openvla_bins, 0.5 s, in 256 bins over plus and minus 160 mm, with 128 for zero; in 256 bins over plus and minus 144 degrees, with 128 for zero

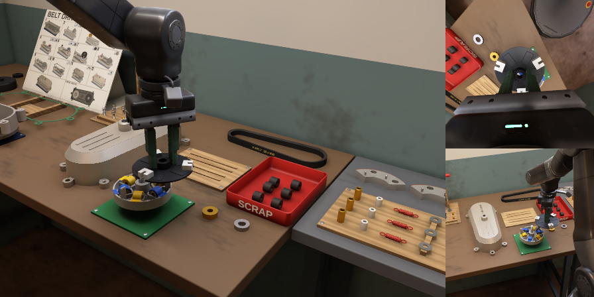R -108 19 774, -2 90 43, -90 17 -41, 27. Camera 497, 2 -90 -43

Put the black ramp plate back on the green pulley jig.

93 123 164 128 128 128 40
